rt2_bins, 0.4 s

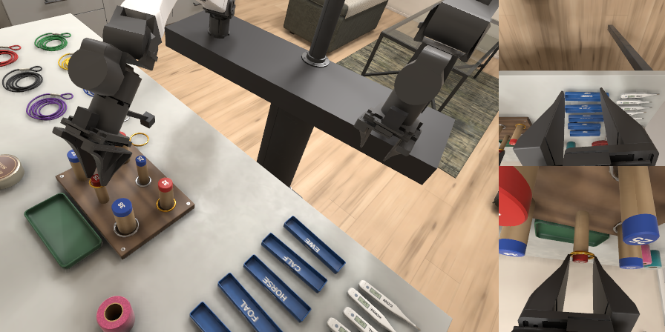R 671 -96 88, 71 10 -70, -12 99 2, 31. L 316 291 162, 23 -2 -97, 4 100 -1, 48. Camera 853 284 574, -60 -28 -75, -56 81 14

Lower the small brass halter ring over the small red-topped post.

0 129 128 119 128 129 125 182 128 128 128 128 128 128 93
